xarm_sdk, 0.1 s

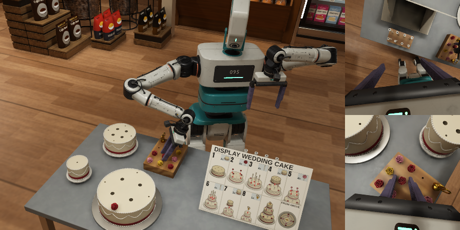R 332 -363 858, 1 -42 -91, -100 -3 0, 42. L 363 87 1167, 0 0 -100, 0 -100 0, 128. Base. Camera 1524 -502 1979, -80 12 -59, 11 99 4
right.set_servo_cartesian([332.2, -362.5, 858.2, 179.9, -24.8, -88.2])
right.set_gripper_position(280)
left.set_servo_cartesian([362.7, 86.5, 1167.2, 180.0, 0.0, 0.0])
left.set_gripper_position(850)
base.move(0.0, 0.0, 0.0)

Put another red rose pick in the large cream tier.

right.set_servo_cartesian([332.3, -362.4, 859.0, 180.0, -24.8, -88.2])
right.set_gripper_position(147)
left.set_servo_cartesian([362.6, 86.7, 1167.2, 179.9, 0.0, 0.0])
base.move(-0.1, 0.0, 0.0)
